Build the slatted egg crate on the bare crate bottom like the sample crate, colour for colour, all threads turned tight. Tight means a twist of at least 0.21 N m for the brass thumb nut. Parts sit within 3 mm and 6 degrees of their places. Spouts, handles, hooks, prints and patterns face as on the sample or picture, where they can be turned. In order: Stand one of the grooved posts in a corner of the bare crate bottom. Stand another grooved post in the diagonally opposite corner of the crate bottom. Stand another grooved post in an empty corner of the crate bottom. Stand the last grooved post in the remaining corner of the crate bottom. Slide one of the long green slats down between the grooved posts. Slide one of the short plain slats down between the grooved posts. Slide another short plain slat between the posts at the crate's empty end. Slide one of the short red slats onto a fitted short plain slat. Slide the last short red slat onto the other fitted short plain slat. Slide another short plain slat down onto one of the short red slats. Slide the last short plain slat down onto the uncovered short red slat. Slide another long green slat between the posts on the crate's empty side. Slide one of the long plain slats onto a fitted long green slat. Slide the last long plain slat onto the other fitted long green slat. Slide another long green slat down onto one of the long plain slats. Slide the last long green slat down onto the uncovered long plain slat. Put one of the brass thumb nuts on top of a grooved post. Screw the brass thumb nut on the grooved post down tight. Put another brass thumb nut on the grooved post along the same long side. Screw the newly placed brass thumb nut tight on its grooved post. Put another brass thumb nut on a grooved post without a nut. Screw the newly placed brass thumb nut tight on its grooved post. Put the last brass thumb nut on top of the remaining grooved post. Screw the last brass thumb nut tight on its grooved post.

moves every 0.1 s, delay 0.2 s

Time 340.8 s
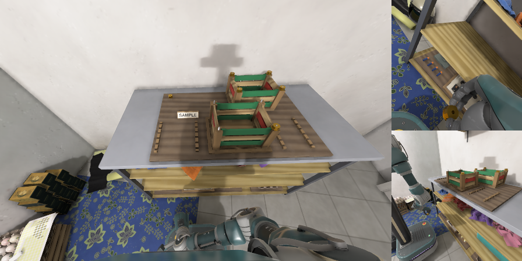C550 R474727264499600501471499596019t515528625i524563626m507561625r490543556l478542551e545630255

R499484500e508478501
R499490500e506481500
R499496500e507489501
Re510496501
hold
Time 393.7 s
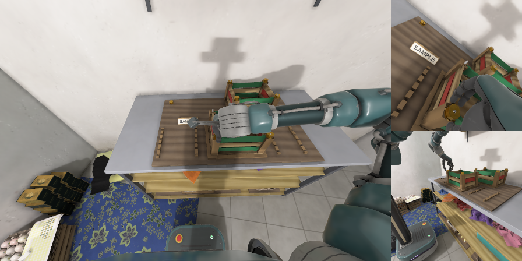C550 R521603329501600501505499600037t513521624i524573625m505574625r490541559l478540554e595533291

Ri500499501r500498503l501499503
Rr500499503
R498500499l500500501
R498493499r500501501l500500501e519498480
R499486500500499500500r500501501l500500501
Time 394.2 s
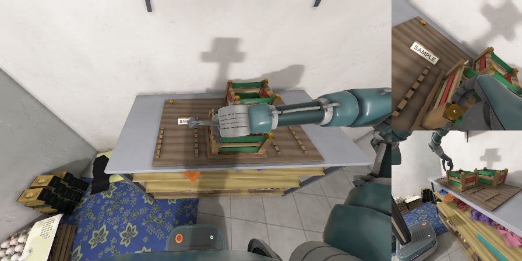C550 R521603329501600501505499600037t515521625i524573626m506573625r490539564l479539558e595533291

R503482505499491500500r500501501
R510482511499481500500r500501501
R516487516500473500500
R519492519500467500500r500500501
R519495520500466500500e530514457
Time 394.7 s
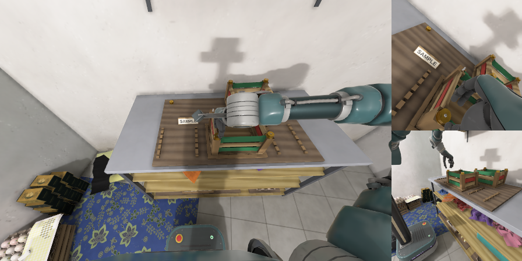C550 R525595332501600500486500599037t515521625i524572626m506573625r490540565l479539559e603532281

R518497519500466500500e522511466
R516498518500467500500
R516498517501467500500
R516499517501467500500e508522493
R517500517500464500500e502528504
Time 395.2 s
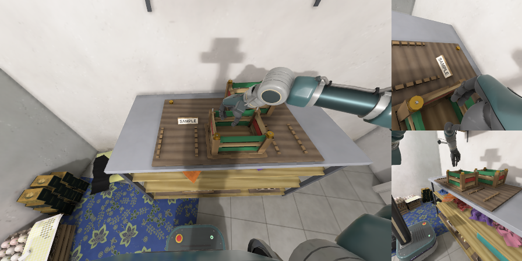C550 R535592342502600499431502572037t515521625i524572626m506573625r490540566l479539559e609535272

R519501518500461500500
R519501519500460500500
R519500520500460500500
R519501520500460500500
R520503520500461500500e470506534
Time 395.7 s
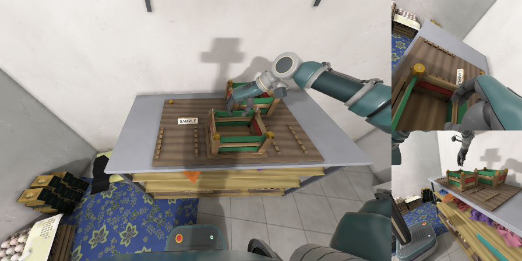C550 R546593353502600499401502513037t515521625i524572626m506573625r490540566l479539559e602543284

R519505520500464499500e464503536
R517507518500468499500e461500533
R513508513500476499500e466504527
R509507507501483498500
R504506501501491498500
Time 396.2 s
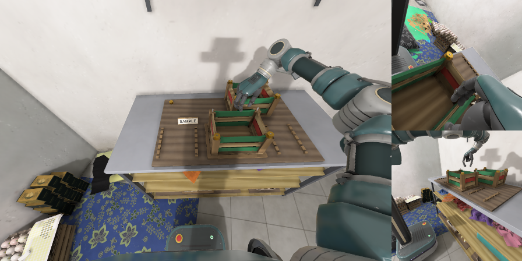C551 R557595364501600499413500450037t515521625i524572626m506573625r490540566l479539559e584543301

R500502499500497499500
hold
hold
B501501500
B506506500
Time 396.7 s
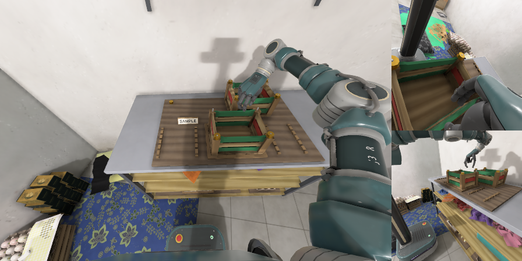C551 R559596365502600499420501440037t515521625i524572626m506573625r490540566l479539559e580544303

B516517500
B526529500
B534537500
B538541500
B538540500
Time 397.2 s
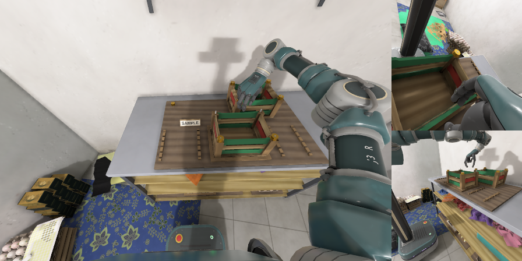C550 R558596366502600499420501441037t515521625i524572626m506573625r490540566l479539559e576544307

B533535500
B524526500
B513515500
hold
hold
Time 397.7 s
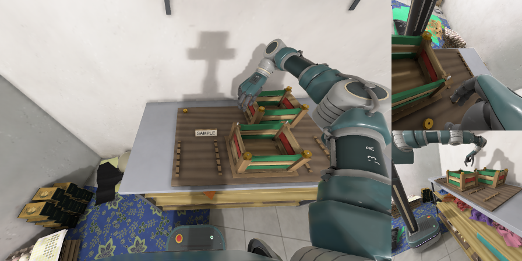C550 R561595366502600499420502441037t515521625i524572626m506573625r490540566l479539559e583545305

hold
hold
hold
hold
hold
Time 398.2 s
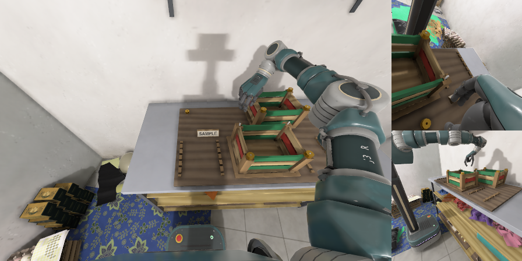C550 R561596367502600499420501441037t515521625i524572626m506573625r490540566l479539559e581546307

hold
R498508499
R497515497
R497525494
R497533494
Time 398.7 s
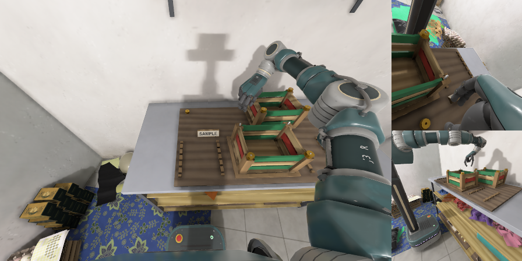C550 R561598367502600499420501440037t515521625i524572626m506573625r490540566l479539559e582547306

R498542498
R499546503e499519501
R500544508500499500500
R501538511
R501530508
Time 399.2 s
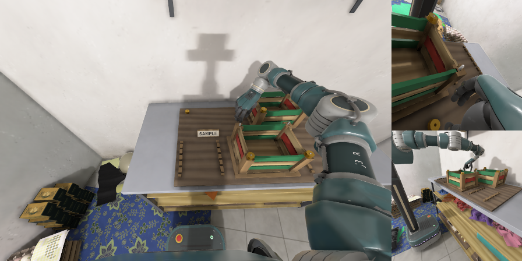C550 R560618365502600499420501440037t515521625i524572626m506573625r490540566l479539559e581556307

R500521504
R500511501
hold
R499502501
hold
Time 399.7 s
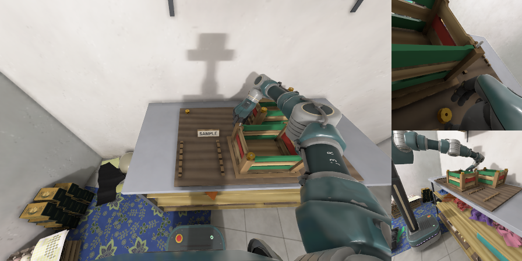C550 R561629367502600499420501440037t515521625i524572626m506573625r490540566l479539559e575562309

hold
R499506501
R499512501
R499516501
R499516501
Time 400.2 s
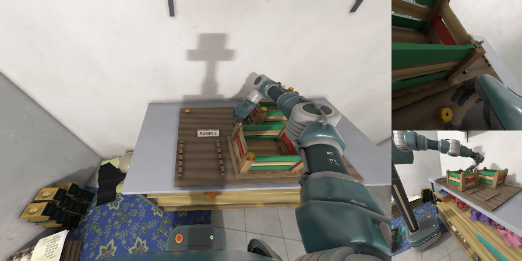C550 R561630367502600499420501440037t515521625i524572626m506573625r490540566l479539559e574563310

R499514501
R499511501
R499507501
hold
hold
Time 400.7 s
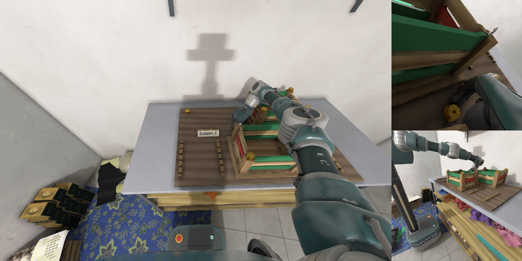C550 R561637367502600499420501440037t515521625i524572626m506573625r490540566l479539559e571567310

Rt500506500i500494500m501495500
R500504501
Ri500493500m500495500
R501504501500500500500t500506500i500491499m500495500
Rt500505500i500491499m500495500
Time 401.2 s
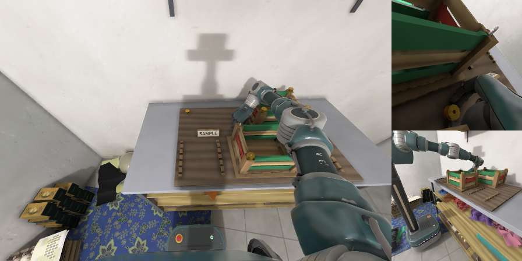C550 R561637368501600499420501440029t515526625i524571626m507568625r490540566l479539559e571567311

Rt500506500i500491499m500495500
Rt501500500i500498500m500495500
Rt501505499i499496499m500498499
Rt501510497i498494498m500496498r500500498l500501499
Rt502516495i498492497m499495497r500500497l501500497
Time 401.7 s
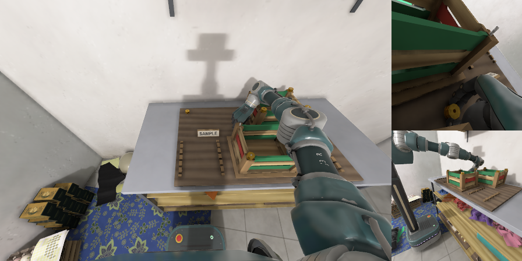C550 R561637368501600499420501440020t514528625i524564626m507563626r490540566l479539559e571567311

R499503500
R499501500t502516496i499491498m500494498r500500497l501500497
R499495500i499491498m500494498r500500497l500500497
R499487501t502513496i499492498m500495498
R499476501t501510497i499493498m500495498r500500497l500500498e517483495
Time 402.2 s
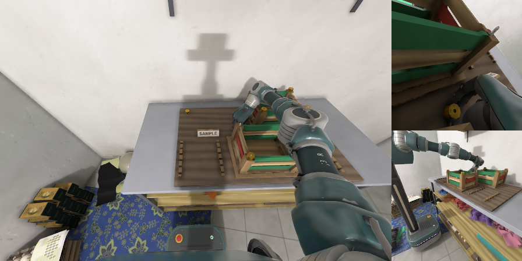C550 R561636367501600499420501440018t514530624i524564626m506563625r490540562l479539555e572566310

R499467501r500500497l500501498e519478494
R499458500500499500500t502512497i499492498e520475494
R498454500499496500500t502514496m500494498r499501498e514475493
R496455496499491500500t502515495i498491497l500501499
R493461491499485500500t502515496
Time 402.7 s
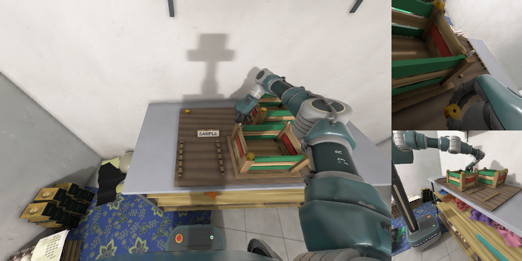C550 R561617367502600499422501438019t514530624i525564626m507563625r490540558l479540552e578555309

R491467486500482500500r500501499l500501499
R490473482500481500500l500501499
R487479478499481500500
R485484475499482500500r500501499e519486487
R484490475500484500500
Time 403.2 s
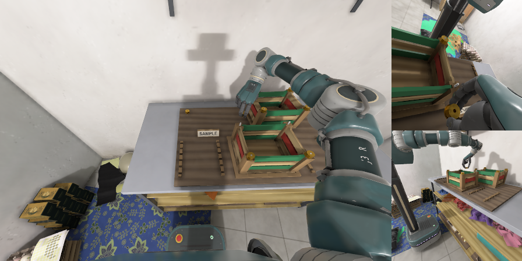C550 R557599359502600500445501416018t514530624i524564626m507563625r490541557l478541551e583546306

R486495476500486500500
R489503482499489500500
R492508488499492500500
R495508495
hold
